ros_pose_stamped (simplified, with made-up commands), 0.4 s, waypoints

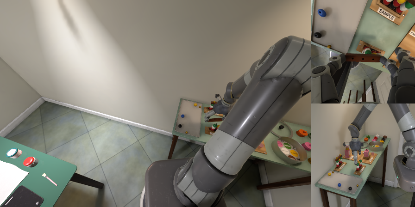R 431 -305 159, 0 -1 -100, -1 -100 1, 94, tips 0 -60 176, 30 95 176, 0 57 178, -30 95 176. Base. Camera 15 149 895, 62 -6 -78, -10 -100 0
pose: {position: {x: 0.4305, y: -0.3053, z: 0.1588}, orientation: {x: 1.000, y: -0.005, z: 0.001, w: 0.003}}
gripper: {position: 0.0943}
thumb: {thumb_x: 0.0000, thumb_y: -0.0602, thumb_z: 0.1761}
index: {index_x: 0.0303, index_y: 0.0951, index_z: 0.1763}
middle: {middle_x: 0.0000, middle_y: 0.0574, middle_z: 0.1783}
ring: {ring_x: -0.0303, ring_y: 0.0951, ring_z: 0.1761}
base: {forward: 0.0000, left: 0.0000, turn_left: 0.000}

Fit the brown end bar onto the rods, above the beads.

pose: {position: {x: 0.3969, y: -0.3486, z: 0.1581}, orientation: {x: 0.984, y: -0.180, z: -0.002, w: 0.002}}
gripper: {position: 0.0797}
thumb: {thumb_x: 0.0000, thumb_y: -0.0462, thumb_z: 0.1759}
index: {index_x: 0.0303, index_y: 0.0958, index_z: 0.1758}
middle: {middle_x: 0.0000, middle_y: 0.0386, middle_z: 0.1771}
ring: {ring_x: -0.0303, ring_y: 0.0947, ring_z: 0.1762}
base: {forward: -0.0001, left: 0.0000, turn_left: 0.000}
